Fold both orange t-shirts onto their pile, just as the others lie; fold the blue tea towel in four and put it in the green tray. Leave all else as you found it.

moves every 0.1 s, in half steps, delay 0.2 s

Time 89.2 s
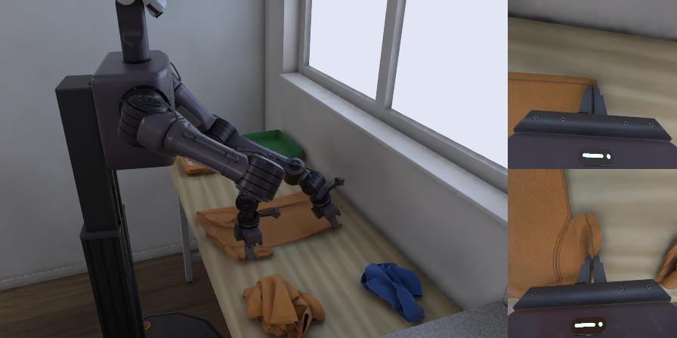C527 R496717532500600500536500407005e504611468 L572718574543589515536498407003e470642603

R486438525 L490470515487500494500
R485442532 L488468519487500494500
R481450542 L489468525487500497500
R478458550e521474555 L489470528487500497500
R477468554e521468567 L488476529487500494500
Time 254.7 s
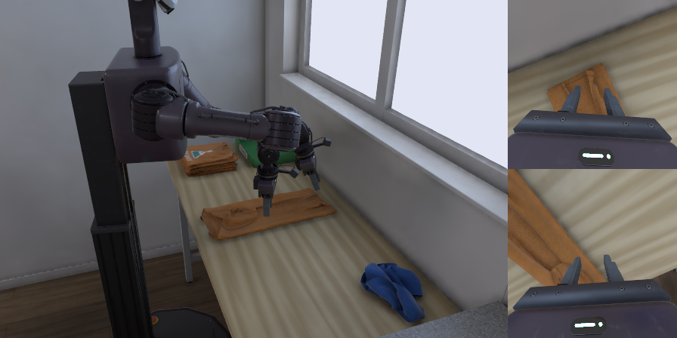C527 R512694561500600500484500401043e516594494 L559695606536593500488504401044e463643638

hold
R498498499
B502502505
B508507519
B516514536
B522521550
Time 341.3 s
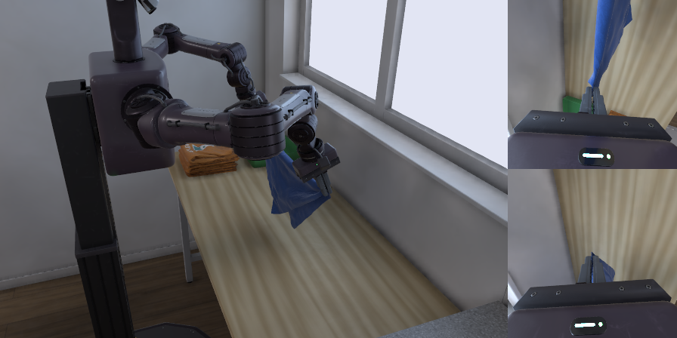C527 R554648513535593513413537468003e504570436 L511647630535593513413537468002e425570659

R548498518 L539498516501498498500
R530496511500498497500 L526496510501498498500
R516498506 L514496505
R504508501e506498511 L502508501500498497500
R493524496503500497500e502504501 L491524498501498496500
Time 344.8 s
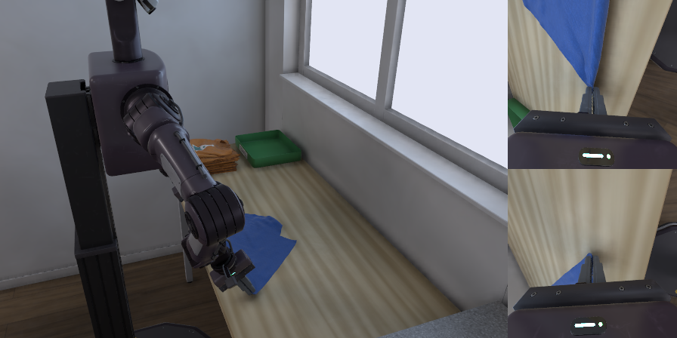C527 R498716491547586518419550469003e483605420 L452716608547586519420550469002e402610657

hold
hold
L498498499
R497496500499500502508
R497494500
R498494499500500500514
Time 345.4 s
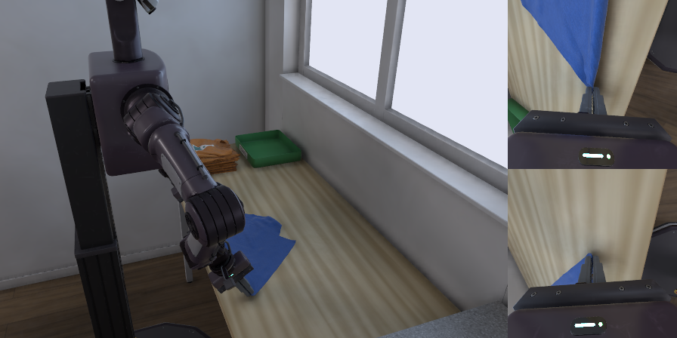C527 R497716491546587518419550469003e483606420 L452717607547587518419550469002e402611657

R497494497
R494492498500500500511
R494492498
R495492496500500500509
R498486499499498502500
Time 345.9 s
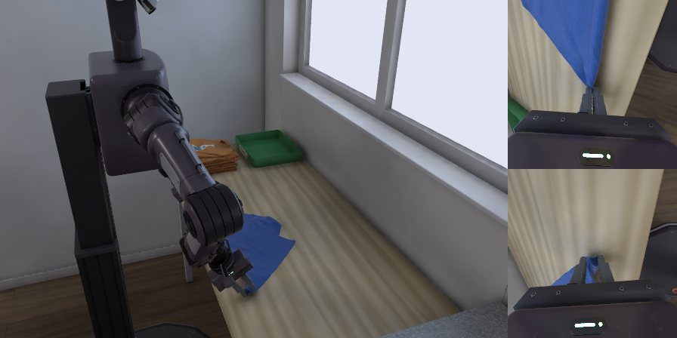C527 R497715490546587518419549469022e482604419 L452717607547587518419550469002e402611657

R499476502498498506509
R502464504495496509500
R506456511493494508500
R511458523492488509500
R516466533489484512500
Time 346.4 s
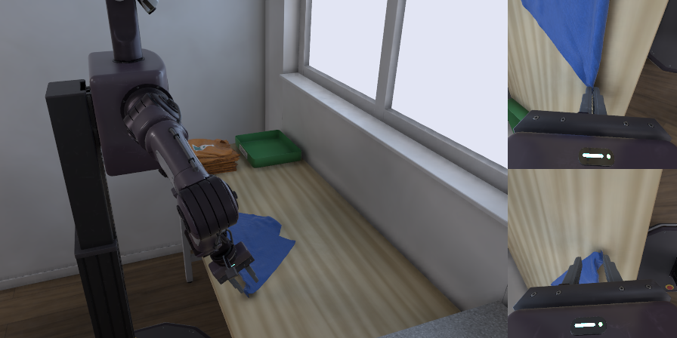C527 R497708491542589516418545465040e480599417 L452717607547587518419550469002e402611657

R526472547489484512500
R534474559489484512500
R541476571488484511500
R549478580488484511500e594534593
R549482586489482512500
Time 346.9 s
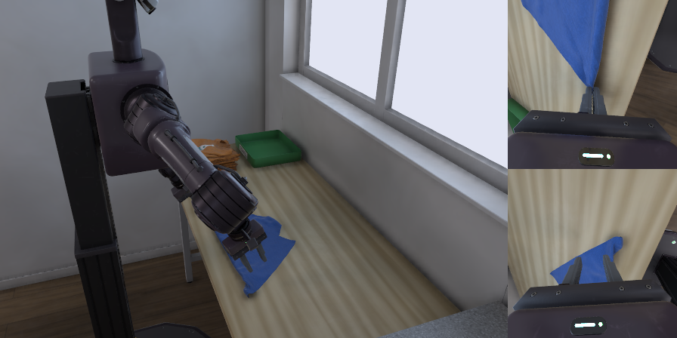C527 R505699505529595513421532448040e492601425 L452717607547587518419550469002e402611657

R547486586488482511500
R539492580489482512500
R536496574489482512500
R534500567492482512500
R535504566494482510500
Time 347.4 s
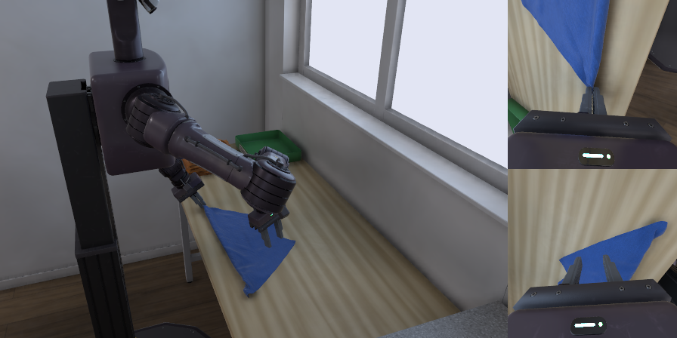C527 R517697526518598508427519434040e508606447 L452717608547587518419550469002e402611657

R534510564494482510500
R532514563494482510500
R532518563495480512500
R531522562495482512500
R526520549495486509500
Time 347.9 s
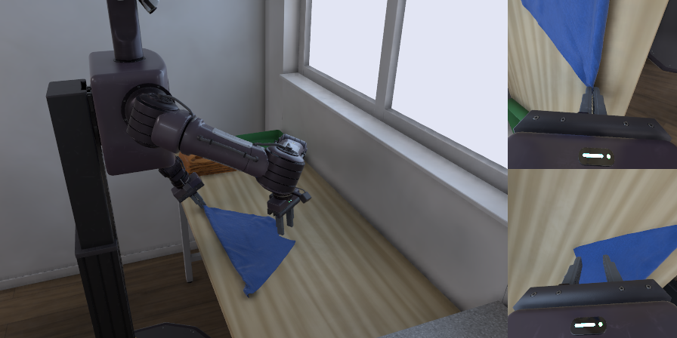C527 R528700546505600503440505420040e515608474 L452717608547587518419550469002e402611657

R519516536498488506500
R511508518
R505502504500498500500
R500498497
hold
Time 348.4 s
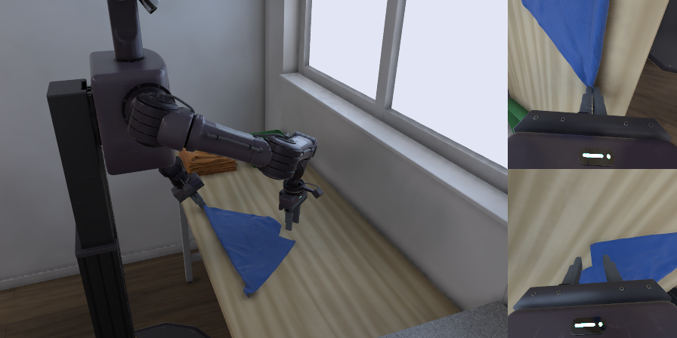C527 R532704555499600500447500415040e515609488 L452717608547587518419550469002e402611657

hold
hold
R497510497
R496524499
R496534499
R494538500
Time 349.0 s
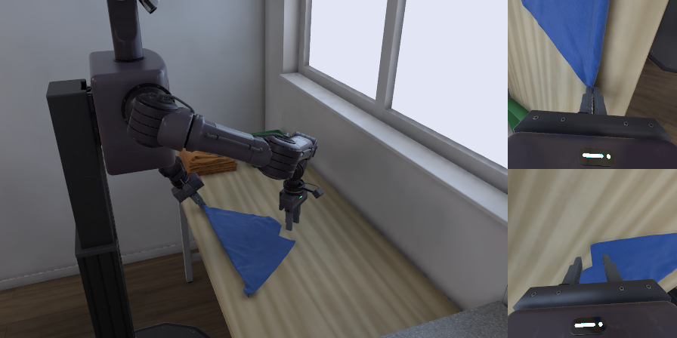C527 R532706555499600500447499415040e515610489 L452717608547587518419550469002e402611657

R496536499500500497500
R497530497
R500522497
R500518497
R497512497
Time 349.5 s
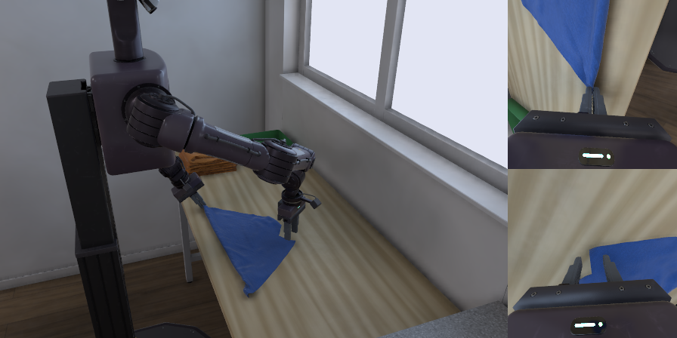C527 R531715555500600500447500415040e513614491 L452717608547587518419550469002e402611657

R497506497
R500502497
hold
hold
hold
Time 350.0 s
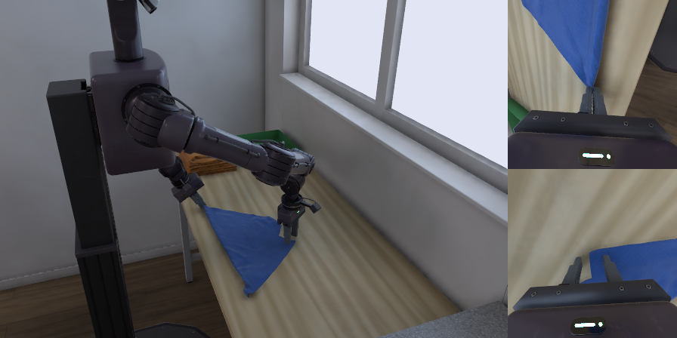C527 R531718555500600500447500415040e512615492 L452717608547587518419550469002e402611657

hold
hold
R500498497
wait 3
R498502496
R498510496
R500514497
R498510499
R498506499
hold
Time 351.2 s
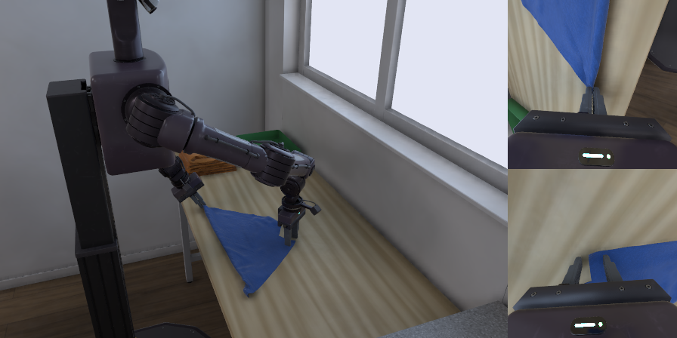C527 R532720555500600500447500415040e511616492 L452717608547587518419550469002e402611657

hold
R498506499
hold
hold
R497506497503500500493
R495504496
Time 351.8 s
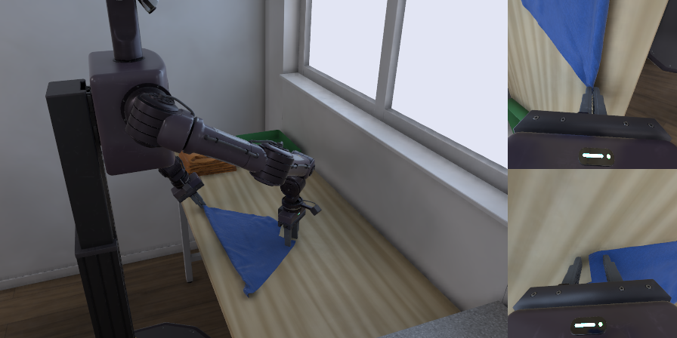C527 R532720555500600499447499415040e511616493 L452717608547587518419550469002e402611657

R494504492502500501487
R494504492
R495504493501500498491
R494504492
R494504492501500498493
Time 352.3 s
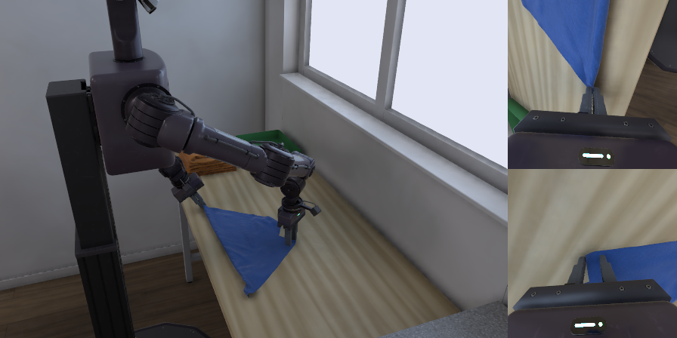C527 R531720554500600499447499415022e511616492 L452717608547587518419550469002e402611657

R492504491502500501500
R494506492502500501495
R492506491
R494506492500500500495
R494506489
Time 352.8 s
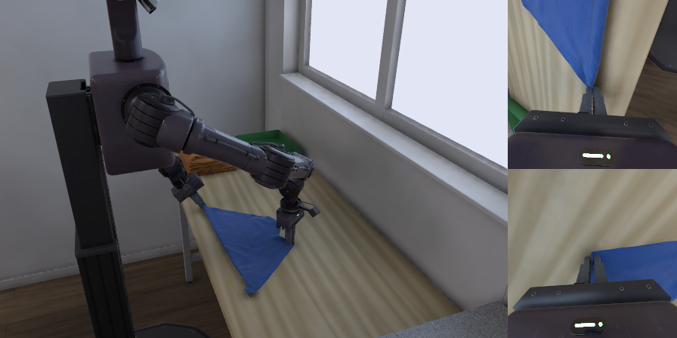C527 R530720552500600500447500415006e512616490 L452717608547587518419550469002e402611657

hold
R494506492
hold
hold
hold
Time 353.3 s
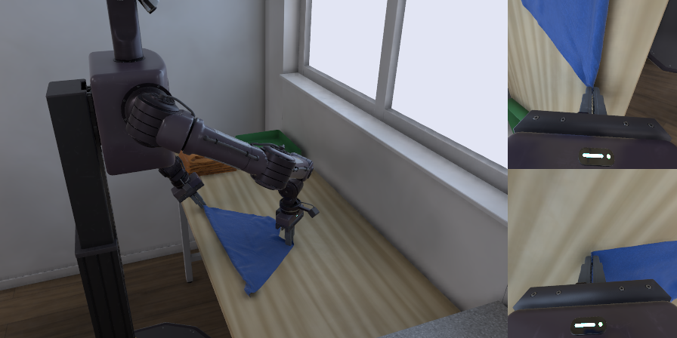C527 R530720552501600500447500415003e512616488 L452717608547587518419550469002e402611657

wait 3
R495498493501502498500 L500494497499498502500
R495488493 L500486497499496502500
R497470495504504495500 L501476498497494500500
R497456495504506493500 L503468497494492500500
R498450493504508493500 L504460498493492502500
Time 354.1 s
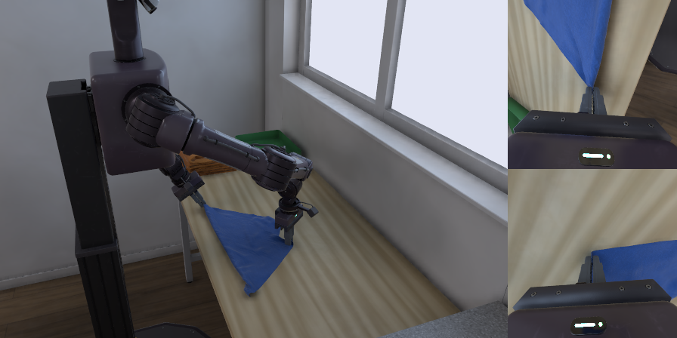C527 R529717551502600501446502416003e513615485 L453714608546587518420549466002e400609657

R498444490504508493500 L508454499495492503500
R498440485505512491500 L517448502496492502500
R499438477506518490500 L526442504494492500500
R500436470506518490500 L533438505494492500500
R501438469506516490500 L536436508494492500500
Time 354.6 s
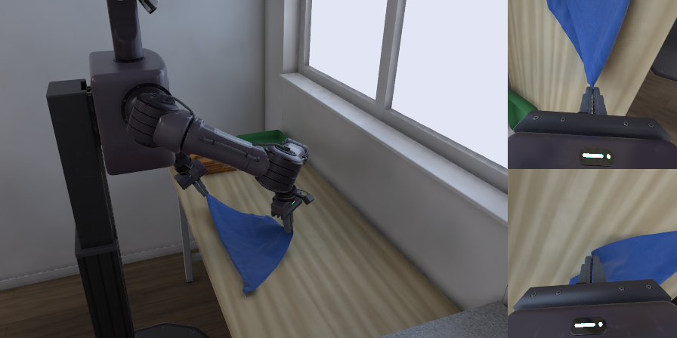C527 R529701548511599505437511423003e515610474 L457701609543589516422546457002e394598659

R501440469506516490500e504466459 L537436509496492502500
R502440470506516490500e508454464 L537438509496492502500
R502438470508516491500e506444468 L539440513
R504436471508516491500e503446466 L542438513
R503434473509516489500e499448467 L546434511503502500500
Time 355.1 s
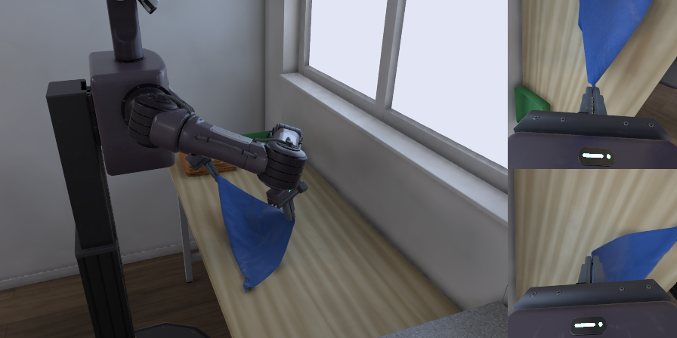C527 R530684540522597509428522434003e516599462 L468683612542589516425544450002e394592661

R503434473509516489500e498448466 L549434511507506498500
R504432474509514489500e494446471 L552434508507508498500
R504432477509514489500e494440473 L553434507504506498500
R504436477511516491500e491440474 L552436508504506498500
R503436479509516489500e487450475 L549436505505508497500
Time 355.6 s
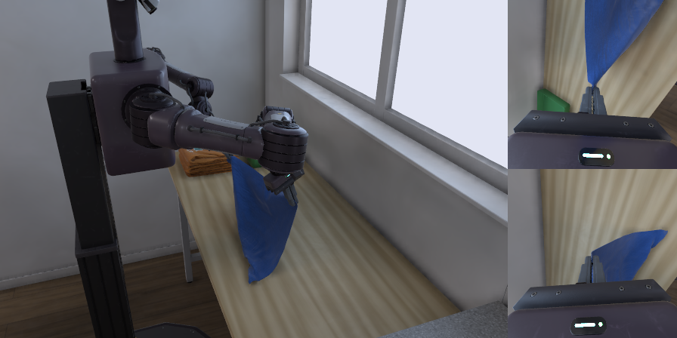C527 R531668534532594513423534446003e515587454 L481667615544588517424547455002e404592662

R504436480509514489500e487454475 L546436503505508497500e545476500
R506440481509512489500e483452480 L541440502507506498500e549468498
R506442484509510492500e482456478 L537442500507508498500e542462497
R508442485509510492500e482468478 L535442499507508498500e532456497
R508448488508510491500e485478481 L531446498505508497500e527456497
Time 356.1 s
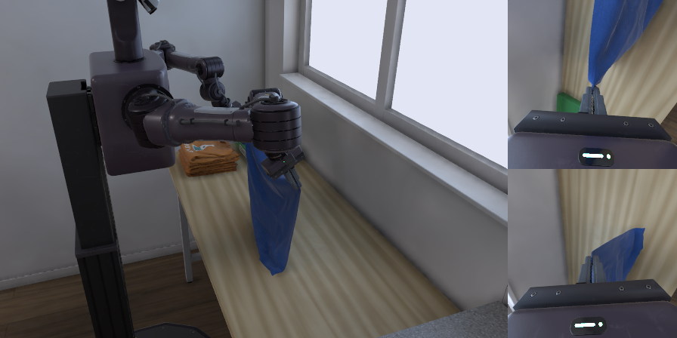C527 R533649528544588517420547462003e510570445 L495648617547586518422551464002e418584662

R505458491507508492500e489482488 L522458496504506498500e518462495
R502472494504506495500e492486493 L514472496504504498500e513472498
R503486497 L506486500
hold
hold
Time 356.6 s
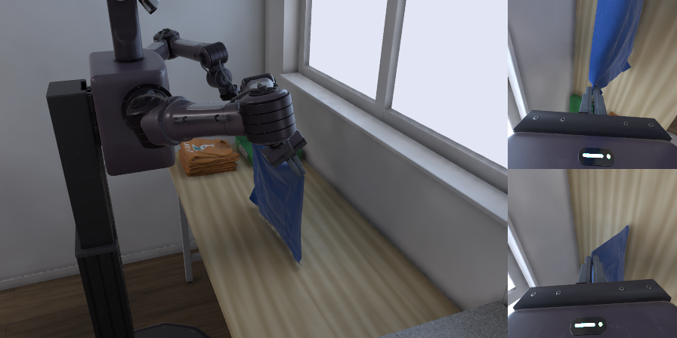C527 R535640526549585519421553470003e507566442 L500639616549585520421553470002e423575661

hold
hold
hold
R496500499
hold
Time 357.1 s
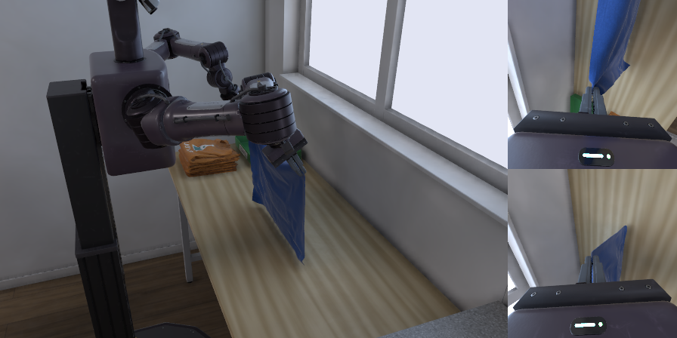C527 R535640526549585519421553469003e507566442 L500639616549585520421553470002e423575661

hold
R497498500
hold
hold
hold
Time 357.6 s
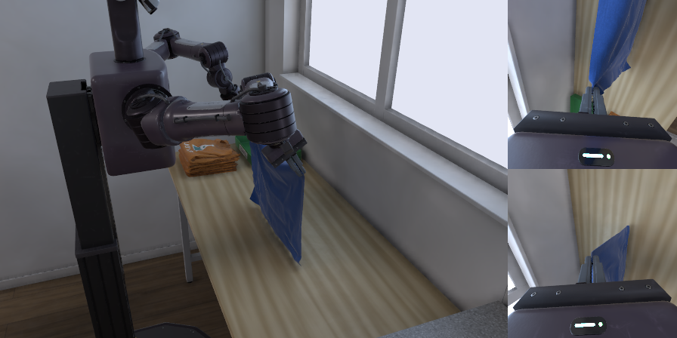C527 R535640527549585519421553469003e507566442 L500639616549585520421553470002e423575661

hold
hold
hold
hold
hold
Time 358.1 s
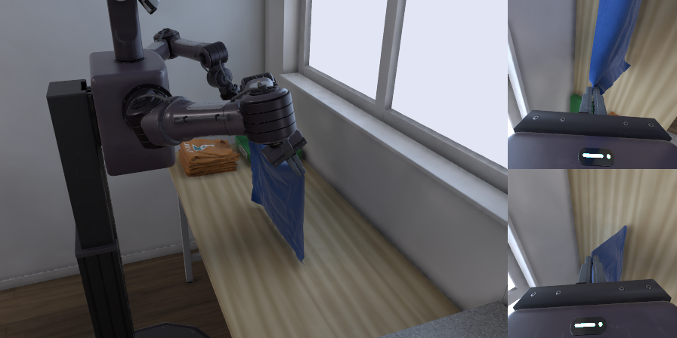C527 R535640527549585519421553469003e507566442 L500639616549585520421553470002e423575661

hold
hold
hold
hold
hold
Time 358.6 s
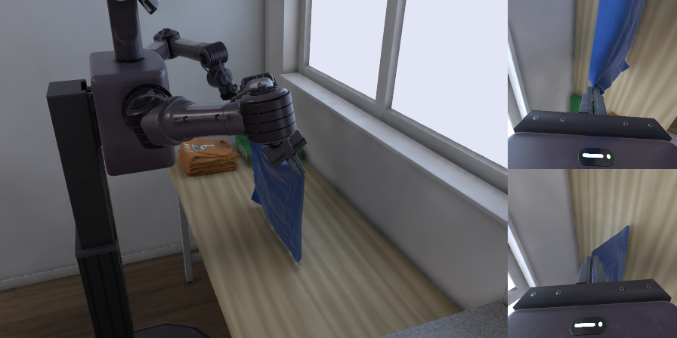C527 R535640527549585519421553469003e507566442 L500639616549585520421553470002e423575661

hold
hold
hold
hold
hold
